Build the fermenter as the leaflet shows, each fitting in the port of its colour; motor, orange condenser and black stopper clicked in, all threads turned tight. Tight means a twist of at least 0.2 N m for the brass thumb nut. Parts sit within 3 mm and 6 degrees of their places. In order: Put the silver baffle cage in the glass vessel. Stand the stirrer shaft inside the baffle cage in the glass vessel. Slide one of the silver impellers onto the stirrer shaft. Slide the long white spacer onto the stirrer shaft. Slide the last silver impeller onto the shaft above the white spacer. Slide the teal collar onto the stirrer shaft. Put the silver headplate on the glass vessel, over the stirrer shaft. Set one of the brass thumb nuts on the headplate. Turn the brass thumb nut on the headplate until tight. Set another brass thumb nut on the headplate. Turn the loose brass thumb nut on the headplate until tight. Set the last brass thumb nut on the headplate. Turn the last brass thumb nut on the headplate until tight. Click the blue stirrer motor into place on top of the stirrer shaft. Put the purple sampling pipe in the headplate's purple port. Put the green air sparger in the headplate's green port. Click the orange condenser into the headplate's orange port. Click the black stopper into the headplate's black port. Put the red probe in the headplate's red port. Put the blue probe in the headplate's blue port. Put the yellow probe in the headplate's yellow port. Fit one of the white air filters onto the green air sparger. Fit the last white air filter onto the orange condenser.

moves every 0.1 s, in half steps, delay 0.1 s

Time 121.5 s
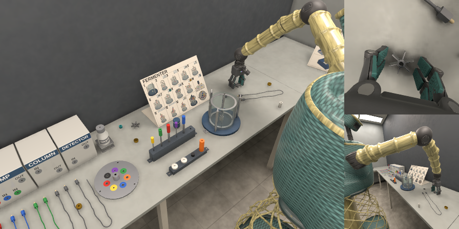C543 R603776621500600500411500455069e666632567

R500498498500500500460
R500498498500500500490
R498498500500500500490
R498498500500500500490
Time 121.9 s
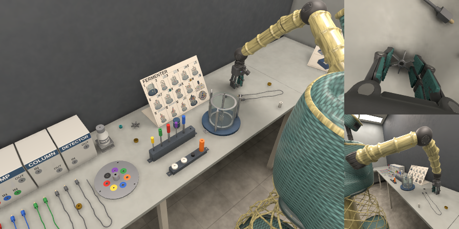C543 R603776621500600499411500455047e667632567

R500498498
hold
hold
hold
hold
